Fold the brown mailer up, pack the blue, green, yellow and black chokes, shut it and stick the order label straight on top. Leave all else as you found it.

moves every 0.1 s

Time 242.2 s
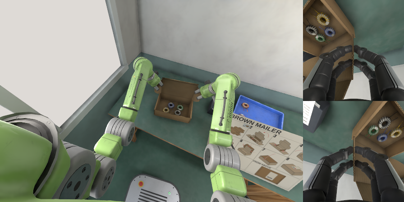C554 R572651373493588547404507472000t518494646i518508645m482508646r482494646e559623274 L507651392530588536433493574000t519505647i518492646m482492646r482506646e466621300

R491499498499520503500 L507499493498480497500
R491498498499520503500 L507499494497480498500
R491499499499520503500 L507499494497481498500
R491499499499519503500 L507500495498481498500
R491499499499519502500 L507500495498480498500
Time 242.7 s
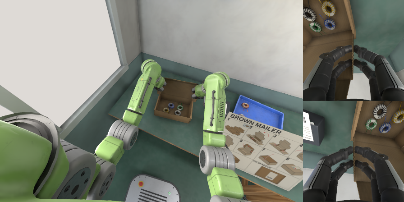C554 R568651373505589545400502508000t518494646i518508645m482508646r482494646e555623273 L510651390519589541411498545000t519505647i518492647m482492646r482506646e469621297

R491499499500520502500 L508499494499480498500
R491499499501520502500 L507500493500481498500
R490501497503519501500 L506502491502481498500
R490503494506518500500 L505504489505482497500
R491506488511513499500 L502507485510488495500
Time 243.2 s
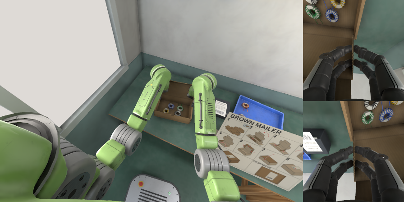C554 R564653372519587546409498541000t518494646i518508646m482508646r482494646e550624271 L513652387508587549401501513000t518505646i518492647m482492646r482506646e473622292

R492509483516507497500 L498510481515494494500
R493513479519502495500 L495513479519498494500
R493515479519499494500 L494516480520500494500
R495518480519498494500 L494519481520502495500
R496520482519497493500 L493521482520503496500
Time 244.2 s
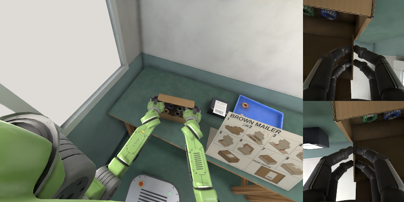C553 R561665359528547584407491536000t518495646i518508646m482507646r482494646e548642230 L509665374520547586402509518000t518505646i518491647m482492646r482505646e453641257

R500501500500500500500
hold
hold
R499500499t500508496i500490495m500487494r500512494
R499500498t500503498i500496498m500495498r500504498
Rt500499500i500501500m500501500r500499500
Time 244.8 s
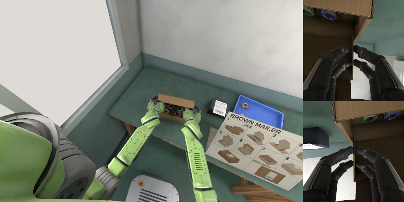C553 R560666358528547584407491536000t518494646i518509646m482508646r482493646e548642229 L509665374520547586402509518000t518505646i518491647m482492646r482505646e453641257

R499500496498500500500t500499500i500501500m500501500r500499500
R498502487488498502500t500499500i500502500m500502500r500499500
R498504476478496505500t500498500i500503500m500502500r500498500
R503504471475495506500t500494500i500506500m500506500r500493500
R513503472477495505500t500488500i500511501m500511500r500487500
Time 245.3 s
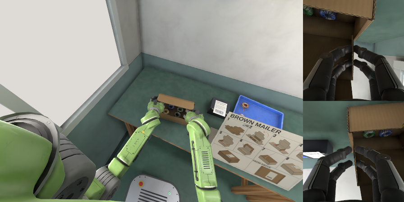C553 R561668348520570568406495533009t518488646i518514646m482515647r482488646e548640230 L509665374520547586402508519000t518505646i518491647m482492646r482505646e453641257

R531501477482497504500m500510500r500489500
R543498481487497502500t500498500i500501500m500499499r500498500 Lm500519492r500486493
R535487486489489499500t500497500i500503500m500494498r500497500
R520474490488480496500t500495500i500504500m500483496r500495500 Li500516492m500524490r500493496
R508463495488476494500m500472494
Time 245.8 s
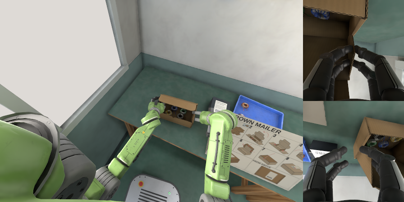C553 R573661341507584553401502511028t518478646i518522647m482551649r482478647e549636237 L510665373522547586402508520000t518505647i518491647m482486647r482501644e452641256

R502460496488475494500m500464493
R500459496489474494500i500502500m500459492e511482534
R500459496489473494500m500456490 Li500520491m500523491r500487493
R500458496489473494500m500452487
R499459496489473494500m500450485
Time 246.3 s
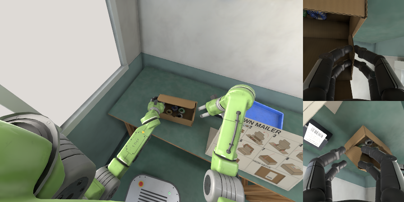C553 R570642340496593536408510462033t518476646i518525647m482511640r482476647e555625253 L509665373521547586402508519000t518505647i518491647m482489647r482502645e452641256

R486471502489472495500m500498501e504461526 L497502500t500487493i500516493m500519492e501501501
R474482508489472495500m500516508 Le500503500
R462493511489473495500m500520509
R455500513489473495500
R453503514489473495500m500506502
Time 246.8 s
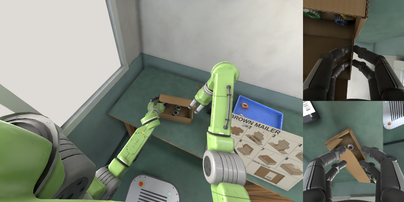C553 R553637344493599512439505421033t518476646i518525647m482523646r482476647e552610267 L509666373521547586402508519000t518505646i518491647m482489647r482502645e452642256

R452504514489474495500
R453506513490475495500
R457508512491476496500
R473514507494485498500
R489518501498494499500
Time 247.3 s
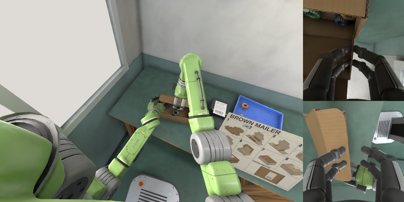C553 R534642349499600494472494404033t518476646i518525647m482524647r482476647e544602280 L509666373521547586402508519000t518505646i518491647m482489647r482502645e453642256

R499514498
R501505498
hold
hold
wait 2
R500500499
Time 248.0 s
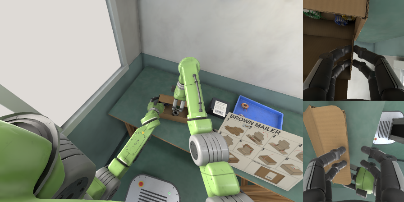C553 R534645349499600495473494404033t518476646i518525647m482524647r482476646e543606280 L509666373521547586402508519000t518505646i518491647m482489647r482502645e453642256

R500501500
Lr500488493
hold
hold
R500495499 Lt501478486i500528483m500531483r500477485
R502492498r500499501 Lt501468477i500541470m500544469r500464472
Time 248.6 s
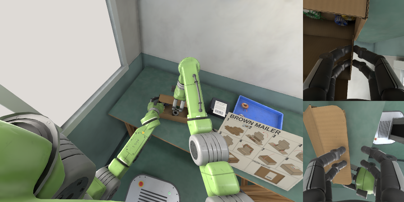C553 R534645350499600495473494404033t518476646i518525647m482524647r482476646e543606280 L509666373520547586402508519000t518504646i518491647m482489647r482502644e453642256

R514492495e506491495 Lt501467475i500543466m500546465r500462469e501501501
R527495492e512491490 Le501502501
R534498490r500501500e514493489 Le501502501
R532502490e513498491 Lt500475483i500535477m500537477r500470479
R520506494e508501494 L499500498t500491495i500514494m500514494r500488494
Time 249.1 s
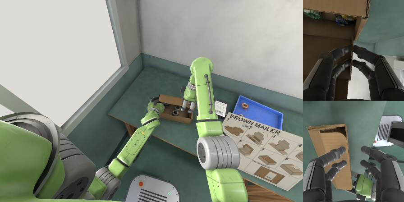C553 R547643346498600495473495404033t518476646i518525647m482524647r482475647e548603275 L509666373521547586402508519000t519503645i518491647m482490646r482502644e452643256

R507509497e503503498 Lt500501500i500500501m500499500r500500501
R500507499e500503500 L499500498t500501500i500499500m500499500r500501500
Re500502501 L499500497499500501500t500499500m500501500r500499500
Rr500499500 L500502490493501503500t500499499i500500499m500501499r500500499
L500506481486502505500t500502499i500497499m500498499r500503499
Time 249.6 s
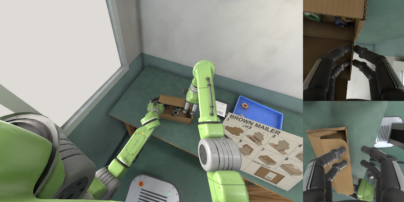C553 R549646346499600495473494404033t518476646i518525647m482524647r482476647e549604274 L509667371520550584402507519001t518507647i518489647m482487647r482504645e452643255

L499508476482503506500t500511499i500490499m500491499r500513500
L499508477482502506500t500506500i500498500m500496500r500508501
L501503480483501505500t500508500i500495500m500494500r500510501
L506499483486499503500t500508500i500492500m500492500r500510501
L516495490494496499500t500514500i500486500m500487500r500515501
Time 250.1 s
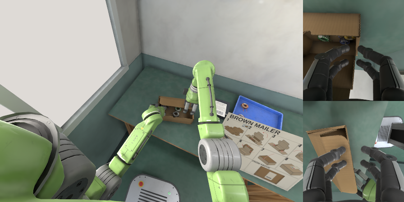C553 R549646346499600495473495404033t518476646i518525647m482524647r482475647e549604275 L509671360516574565402504520019t518517646i518482646m482480646r482516646e454640258

L526494496502493496500t500516500i500483500m500484500r500517501
L531495498507491494500t500516500i500484500m500484500r500518500
Rr500501499 L532496499508491494500i500490500m500491500r500514500
L527499504507493495500m500496500r500509499
L521504509505495496500
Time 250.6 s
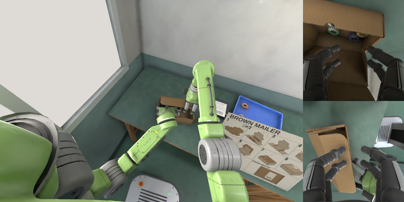C553 R549646346499600495473495404033t518476646i518525647m482524647r482475646e549604275 L523669360512567574401511506058t518537646i518463647m482462646r482543646e460640263

L513511515
L506516519r500496500
L502516520500500499500t500500501r500495501
Rr500500501 L502516520r500493501
L502516520r500493501
